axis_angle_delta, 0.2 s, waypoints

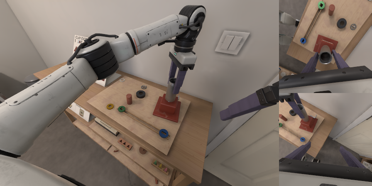R 399 -189 241, 38 7 -92, 17 -98 0, 128. L 567 20 169, 0 0 -100, 90 44 0, 62. Base. Head 21 41. Camera 149 30 464, 71 27 -65, 35 -94 0

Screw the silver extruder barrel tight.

right position: 0.0 0.0 0.0
left gripper: 2.2
base: 0.0 0.0 0.0
head: 0.1 0.0
